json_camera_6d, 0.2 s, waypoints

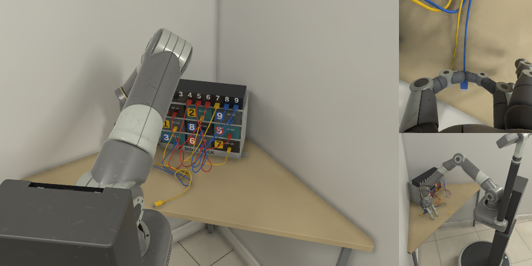R -249 101 1425, -5 81 58, -27 55 -79, 0, tips 0 -13 158, 30 110 168, 0 7 160, -30 110 168. Base. Camera 955, -1 -81 -59
{"arm": {"position": [-0.249, 0.101, 1.425], "rotation": [0.963, 0.197, -0.186, -0.266, 0.551, -0.791], "gripper": 0.000, "thumb": [0.000, -0.013, 0.158], "index": [0.030, 0.110, 0.168], "middle": [0.000, 0.007, 0.160], "ring": [-0.030, 0.110, 0.168]}, "base": [0.000, 0.000, 0.000]}

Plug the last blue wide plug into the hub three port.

{"arm": {"position": [-0.249, 0.083, 1.412], "rotation": [0.962, 0.197, -0.187, -0.266, 0.552, -0.791], "gripper": 0.000, "thumb": [0.000, -0.007, 0.155], "index": [0.030, 0.108, 0.170], "middle": [0.000, -0.004, 0.154], "ring": [-0.030, 0.108, 0.170]}, "base": [0.000, 0.000, 0.000]}
